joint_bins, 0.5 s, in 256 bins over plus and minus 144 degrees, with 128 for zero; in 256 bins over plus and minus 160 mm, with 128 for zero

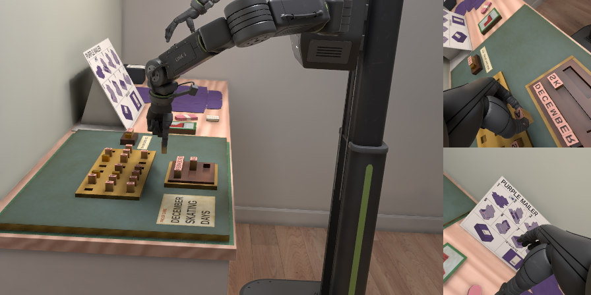R joints -15 133 -7 122 79 -21 59, 476 -352 1100, 0 0 -100, 100 0 0, 81, tips 13 -10 103, 18 89 104, 3 90 105, -11 90 102, -24 88 86. L joints 91 51 -120 97 98 -48 -41, 477 240 902, -4 36 -93, -15 92 36, 7, tips 13 -25 104, 13 -51 105, 6 -38 53, -9 -35 47, -18 -35 43. Torso joints 797. Base. Camera 359 1654 1343, -2 -95 -30, -100 0 6

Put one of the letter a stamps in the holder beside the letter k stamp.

128 128 128 128 127 128 129 255 128 128 128 128 128 128 128 128 128 128 128 128 128 128 128 125 128 131 127 137 113 79 0 128 128 128 128 128 128 128 128 128 128 128 128 128 128 128 130 128 128 128
